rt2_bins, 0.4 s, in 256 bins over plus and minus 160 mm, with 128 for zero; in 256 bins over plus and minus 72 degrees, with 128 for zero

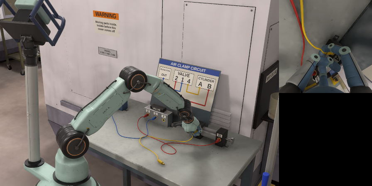R 637 -236 46, 53 0 -85, 85 0 53, 17, tips 0 28 102, 9 -7 138, -6 -8 137. Base. Camera -733 -939 958, 72 57 -40, 62 -78 -1

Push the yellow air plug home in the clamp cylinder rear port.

0 146 128 130 128 128 128 229 128 128 128 128 128 128 128 128 128 128 128 128
